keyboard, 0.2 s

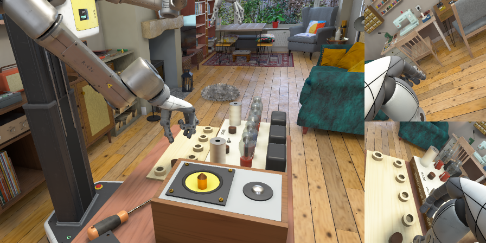R -28 370 739, 0 100 -1, 84 0 54, 42, tips 14 22 134, 25 79 135, 7 80 136, -11 43 72. L 187 91 1267, 0 100 0, -100 0 9, 104, tips 9 10 133, 25 -112 135, 7 -113 135, -11 -113 131. Camera 488, -2 40 92, 100 5 0

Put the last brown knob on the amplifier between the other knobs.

R> a7 f9 q8 x1
